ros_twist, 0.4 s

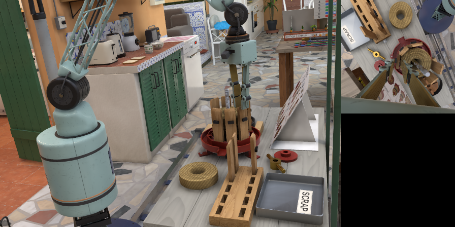R 658 -310 238, -1 -1 -100, -24 97 -1, 28. Base. Camera 13 -1497 690, 27 91 -33, 94 -32 -13

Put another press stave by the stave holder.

twist: {linear: {x: 0.000, y: 0.002, z: -0.079}, angular: {x: 0.00, y: 0.01, z: -0.01}}
gripper: {position: 0.000}
cmd_vel: {linear: {x: 0.000, y: 0.000}, angular: {z: 0.000}}
